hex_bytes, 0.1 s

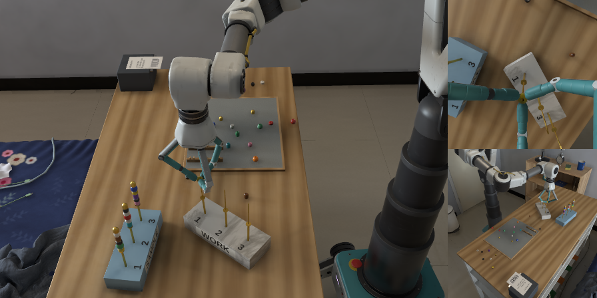R -81 796 773, 0 100 -1, 99 0 -17, 10, tips 0 -11 167, 10 5 168, -10 6 167. Base. Camera 1729, -2 66 75, 100 4 0

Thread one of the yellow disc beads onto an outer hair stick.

7FE811820800800800FFF800800800800800800800800800800800800
